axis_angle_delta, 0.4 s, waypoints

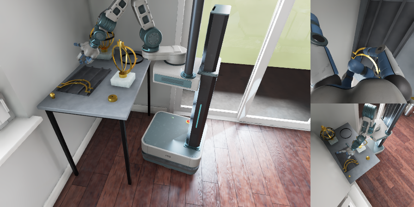R 605 236 912, 62 0 -79, -73 39 -57, 84, tips 0 -126 136, 18 0 157, 0 -23 99, -18 0 157. Base. Camera -201 1130 1457, 26 -74 -62, -94 -34 2

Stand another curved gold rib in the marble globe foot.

position: 2.3 1.8 -6.9; rotation: -0.51 -0.23 0.83 26.7; gripper: 8.4; index: 0.1 0.0 -0.1; middle: 0.0 0.0 0.1; ring: 0.0 0.0 0.0
base: 0.0 0.0 0.0
